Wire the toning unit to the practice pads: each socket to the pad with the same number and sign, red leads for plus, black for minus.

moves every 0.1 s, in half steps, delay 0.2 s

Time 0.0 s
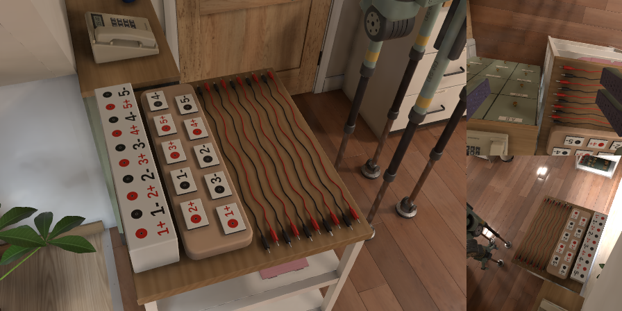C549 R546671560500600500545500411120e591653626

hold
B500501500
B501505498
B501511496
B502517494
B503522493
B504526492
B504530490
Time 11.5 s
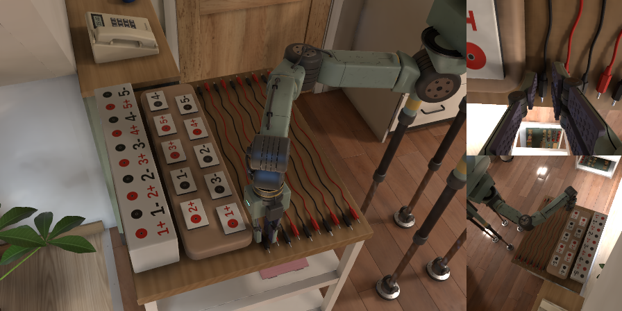C549 R526726389503600491593500536018e550680480

R500510500
R500508500
R500508500
R500500500
hold
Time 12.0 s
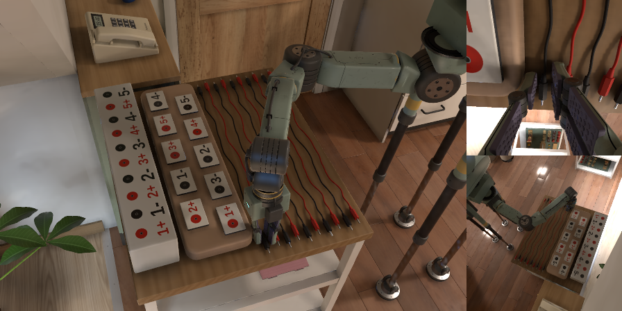C549 R526728389503600491593500536018e550680480

hold
hold
hold
hold
R500502500
R500506500
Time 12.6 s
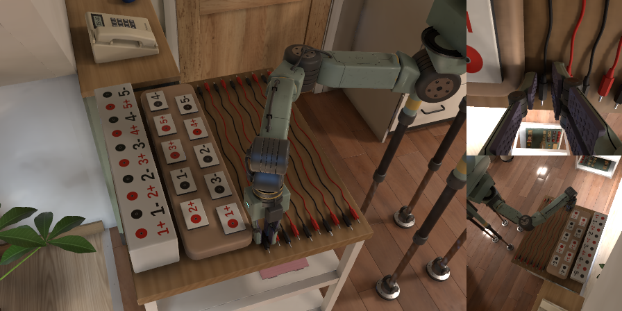C549 R526728389503600491593500536018e550681480

hold
hold
R498506499500500500482
hold
hold
hold
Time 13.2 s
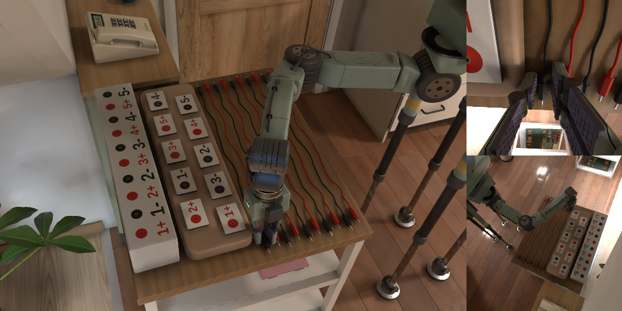C549 R526728389503600491593500536018e550681480

hold
hold
hold
hold
hold
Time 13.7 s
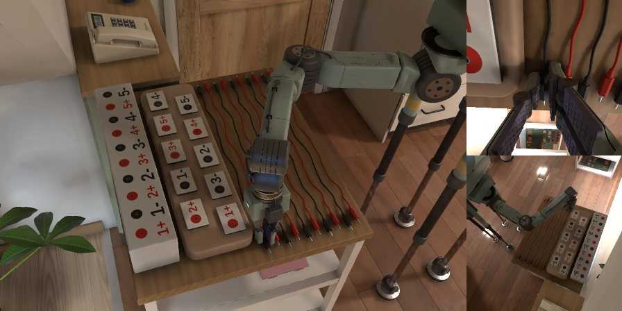C549 R526728389503600491593500536009e550681480

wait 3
R497500501500496500500
R498490504504492502500
R497474510508480506500
R497454516514466511500
R496448522520456514500
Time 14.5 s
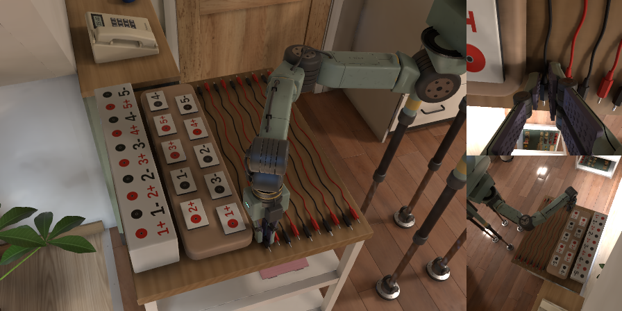C549 R526727389503600493592500540009e550680479

R494446526523452518500e511446487
R493448528522452519500
R491446531520454523500
R490450535521456526500
R486452538519458529500
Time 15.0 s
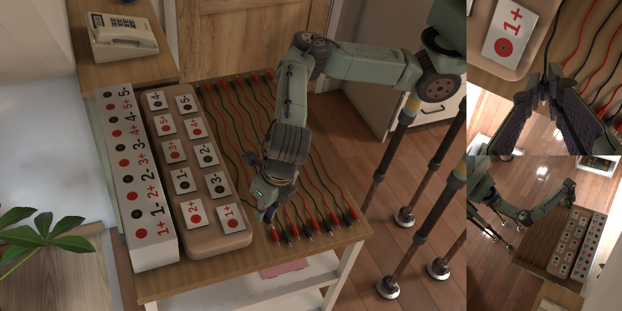C549 R524713395487599508568503573009e552669477

R481454540518460531500
R476456540516462535500e513454546
R469460541517464539500e516454550
R463466540514468540500e517462557
R455470538511468541500e510486563
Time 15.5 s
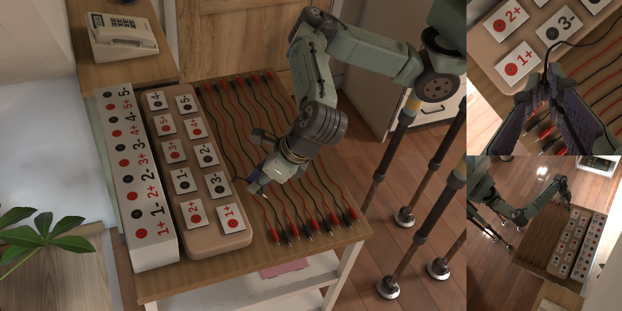C549 R520701406455588514536504593009e554658485

R448474539508468544500e503510568
R440482536507470546500e498528572
R434490535504470546500e498542577
R430500530502470546500e504540578
R425510526500470547500
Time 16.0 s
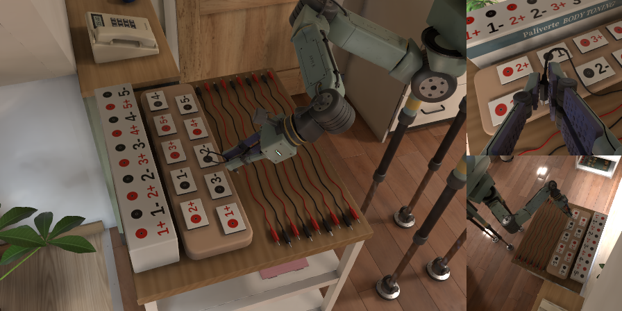C549 R506694415422563503506503600009e556656502

R429522519497470547500
R437536510495470547500
R450546502493472541500
R463552498492474534500
R475550497495482524500
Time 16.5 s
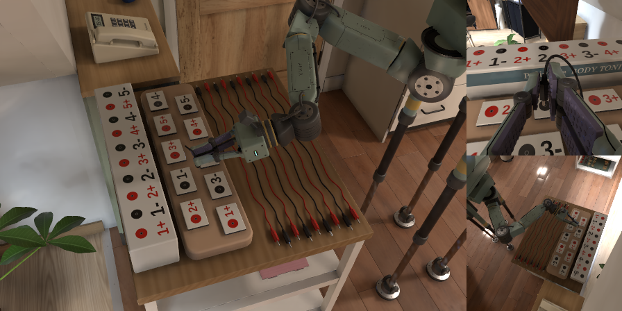C549 R489699421406526479479501598009e558668520

R486542497497492512500
R492528498
hold
hold
R500500500
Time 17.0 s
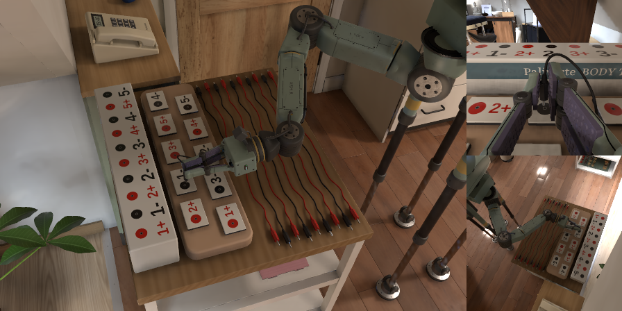C549 R484709420406512469468500595009e558681526

hold
R500502500
R498508499502498501500
R497510501
R496510500502500501500
R496506498
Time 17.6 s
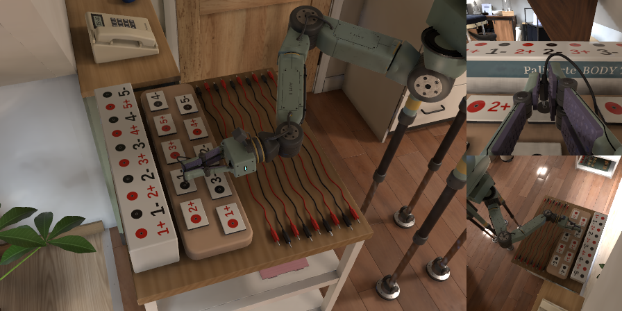C549 R484710420406512468468499595009e558682525

R496506498
R498506499
R500508500
R501510498
R501514498
